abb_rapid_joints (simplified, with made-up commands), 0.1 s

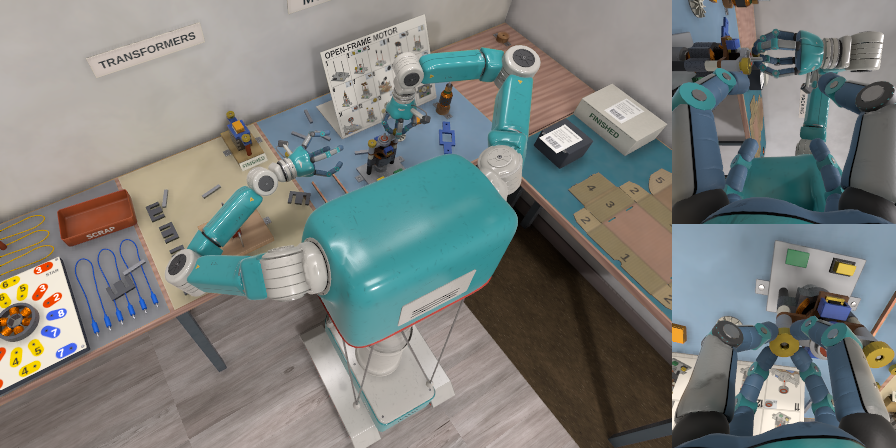R joints 87 67 -67 121 -78 91 -166, 390 -222 152, -1 1 -100, 52 85 0, 20, tips 0 -16 123, 16 0 124, 0 18 123, -17 0 124. L joints 40 46 -40 126 -77 25 8, 372 4 204, 8 -100 -1, 70 5 71, 76, tips 0 44 123, 45 0 123, 0 -45 123, -45 0 123. Torso joints 366. Base. Camera -368 390 1128, 47 -26 -84, -46 -89 1
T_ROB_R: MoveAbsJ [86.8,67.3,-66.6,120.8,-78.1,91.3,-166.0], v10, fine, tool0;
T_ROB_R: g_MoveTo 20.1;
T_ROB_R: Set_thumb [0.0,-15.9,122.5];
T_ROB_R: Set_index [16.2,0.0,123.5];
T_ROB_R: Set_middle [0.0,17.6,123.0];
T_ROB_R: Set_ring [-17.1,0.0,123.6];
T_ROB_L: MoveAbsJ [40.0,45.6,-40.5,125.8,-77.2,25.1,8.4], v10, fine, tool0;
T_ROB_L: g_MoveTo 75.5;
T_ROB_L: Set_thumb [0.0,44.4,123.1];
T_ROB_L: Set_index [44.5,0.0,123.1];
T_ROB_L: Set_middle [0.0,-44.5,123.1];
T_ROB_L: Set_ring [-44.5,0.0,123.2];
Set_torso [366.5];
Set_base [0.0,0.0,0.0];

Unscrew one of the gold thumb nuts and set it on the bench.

T_ROB_R: MoveAbsJ [87.5,67.4,-67.2,120.8,-77.8,90.9,-147.9], v30, fine, tool0;
T_ROB_R: g_MoveTo 24.3;
T_ROB_R: Set_thumb [0.0,-18.9,122.5];
T_ROB_R: Set_index [19.2,0.0,123.5];
T_ROB_R: Set_middle [0.0,20.6,123.0];
T_ROB_R: Set_ring [-19.1,0.0,123.6];
T_ROB_L: MoveAbsJ [39.9,45.6,-40.4,125.9,-77.1,25.1,8.4], v10, fine, tool0;
T_ROB_L: g_MoveTo 76.1;
T_ROB_L: Set_thumb [0.0,45.2,123.0];
T_ROB_L: Set_index [44.9,0.0,123.2];
T_ROB_L: Set_middle [0.0,-44.9,123.2];
T_ROB_L: Set_ring [-44.9,0.0,123.2];
